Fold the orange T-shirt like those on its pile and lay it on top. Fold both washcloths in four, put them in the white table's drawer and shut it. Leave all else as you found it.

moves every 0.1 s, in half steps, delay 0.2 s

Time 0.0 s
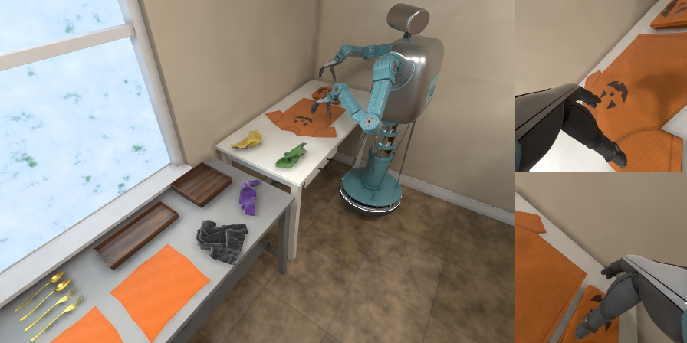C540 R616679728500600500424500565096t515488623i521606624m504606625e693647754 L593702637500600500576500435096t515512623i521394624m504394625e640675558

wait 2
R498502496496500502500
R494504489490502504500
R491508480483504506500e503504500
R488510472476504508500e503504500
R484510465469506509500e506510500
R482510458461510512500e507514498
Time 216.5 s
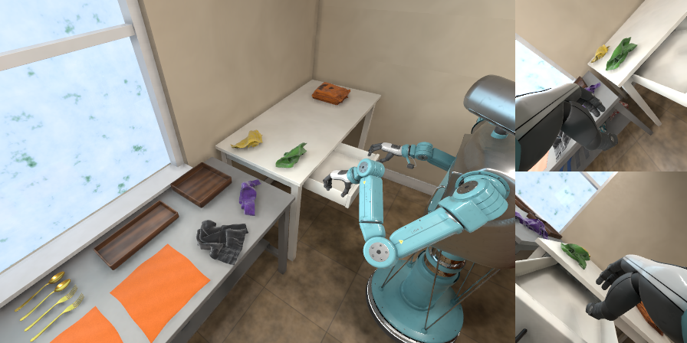C540 R643708531455584529430446547040t515519624i522574625m504575626e750705493 L577694456496600503572505431048t515485624i521422625m504422626e592680373

R492486503484498474500 L507514493
R493486502484498474500t500499500m501501500 L507514493499500499500
R492486500485498475500 L507512496t500499500
R493484502487498476500i500501500m500501500 L507512496499498499500
R493486502485498478500 L504510496499498499500
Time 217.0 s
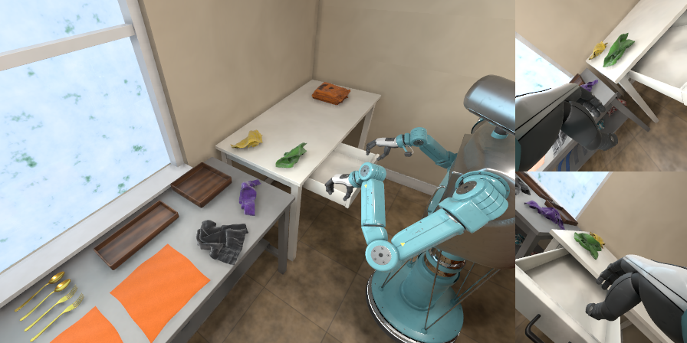C540 R641705530476596515419472551042t515519624i522575625m504575626e734705508 L579697454498600502572503431047t515485624i521422625m504423625e593681371

R494488500488498480500t501499500 L504508496
R494490500491500483500 L504508496499500499500i500501500
R496492502491500486500m500501500 L504506498
R496494502493500490500t500499500 L501504499
R497496500497500494500 L501502499
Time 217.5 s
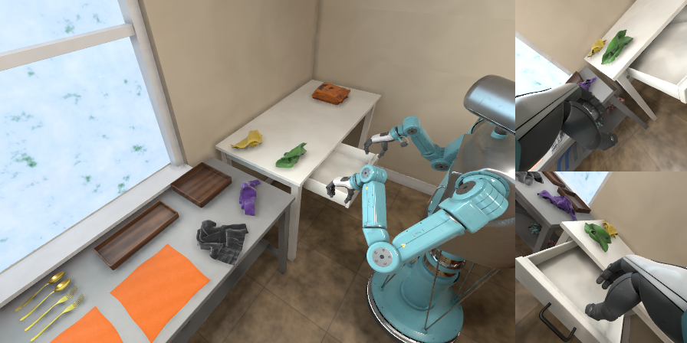C540 R640702530495600503415494552044t515518624i522576625m504576626e718702516 L580700453499600501573501432046t515484624i521422625m504423625e594682369

hold
hold
hold
B500501500
B501504500
B503508500
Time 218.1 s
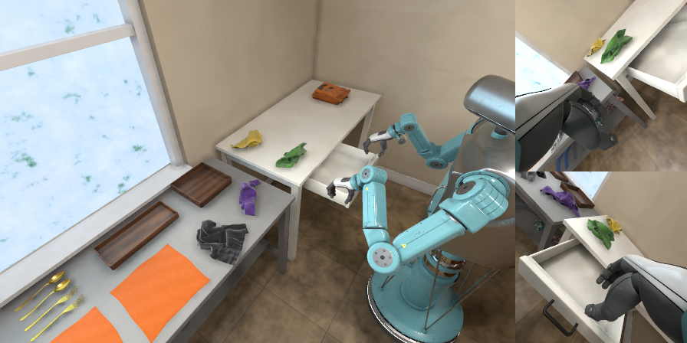C540 R640701530500600500414500552045t515517624i522576625m504577626e714701517 L581701453499600500573501432046t515484624i521423625m504423625e594682369

B504512500
B506517500
B507521500
B509524500
B510528500
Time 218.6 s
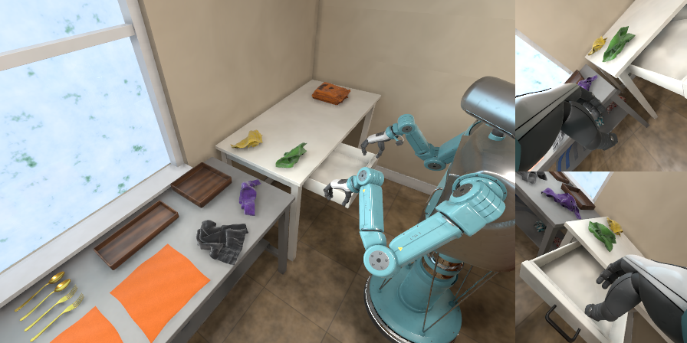C540 R636701527500600500414500552045t515517624i522576625m504577626e710701514 L576701450499600500573501432046t515484624i521423625m504423625e590682366

B511532500
B513536500
B514539500
B515542500
B516545500
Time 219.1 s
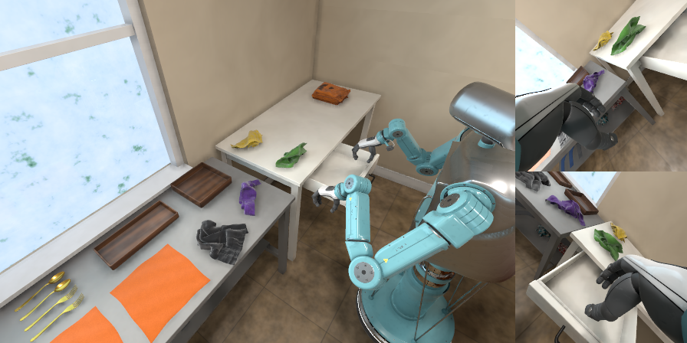C540 R621701517500600500414500552045t515517624i522576625m504577626e695701504 L561700440499600500573501432046t515484624i521423625m504423625e575682356

B518548500
B519551500
B519554500
B520557500
B521559500
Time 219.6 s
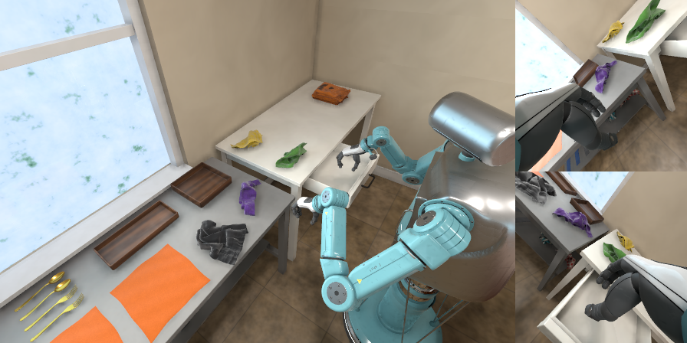C540 R598701502500600500414500552045t515517624i522576625m504577626e672701489 L538701425499600500573501432046t515484624i521423625m504423625e552682341

B522561500
B523563500
B523564500
B523565500
B524567500
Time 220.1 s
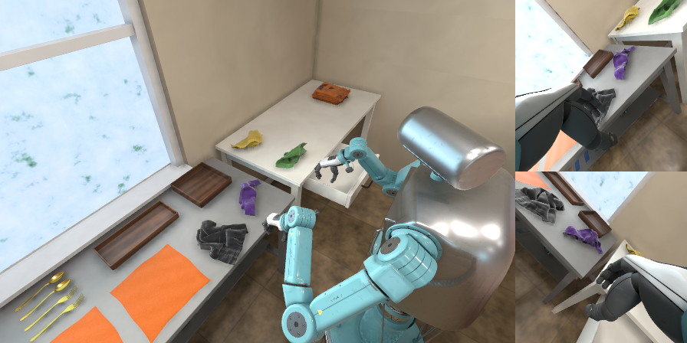C540 R568701482500600500414500552045t515517624i522576625m504577626e642701469 L509701405499600500573501432046t515484624i521423625m504423625e522682321

B525568500
B525568500
B524569500
B524569500
B525569500
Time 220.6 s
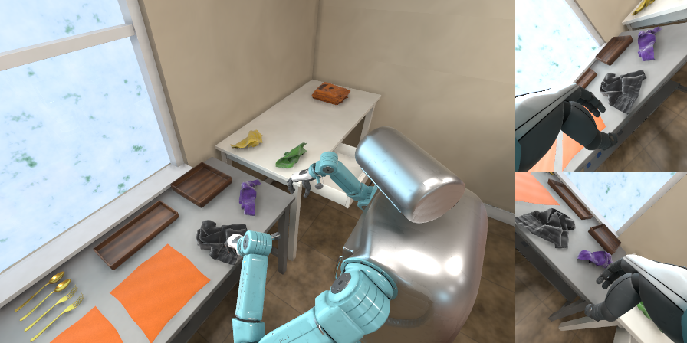C540 R535701460500600500414500552045t515517624i522576625m504577626e609701447 L475701383499600500573501432046t515484624i521423625m504423625e489682299

B525568500
B525568500
B524567500
B523566500
B523564500
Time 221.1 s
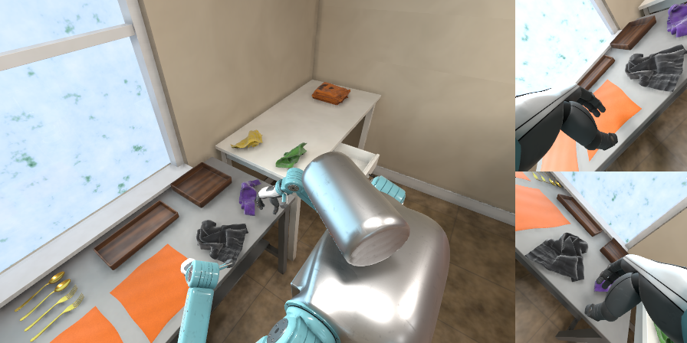C540 R501701438500600500414500552045t515517624i522576625m504577626e575701424 L441701360499600500573501432046t515484624i521423625m504423625e455682277

B523563500
B522561500
B521559500
B521557500
B520555500
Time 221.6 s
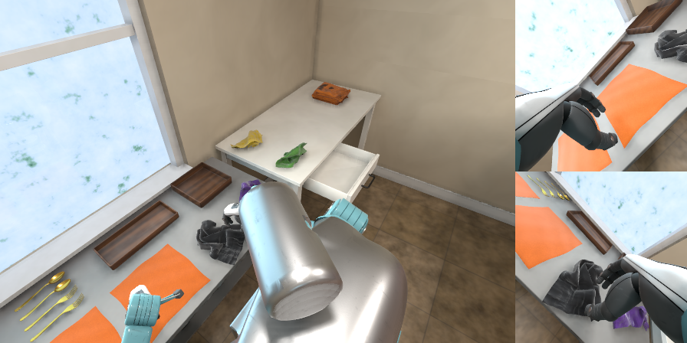C540 R469701416500600500414500552045t515517624i522576625m504577626e543701403 L409701339499600500573501432046t515484624i521423625m504423625e423682255

B519552500
B517549500
L501500501 B516546500
B515543500
B514540500
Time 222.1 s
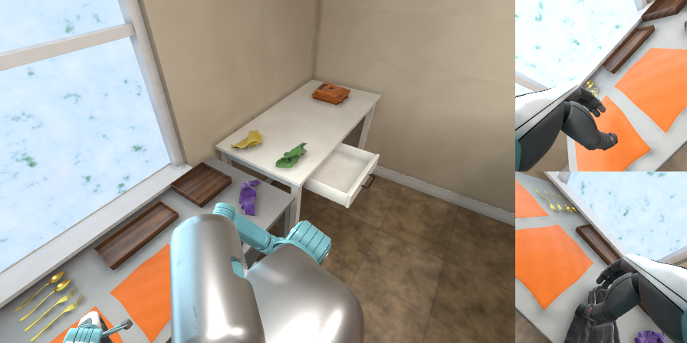C540 R442701399500600500414500552045t515517624i522576625m504577626e516701386 L383701321499600500573501432046t515484624i521423625m504423625e396682238

B513536500
B512532500
B511529500
B509525500
B507521500
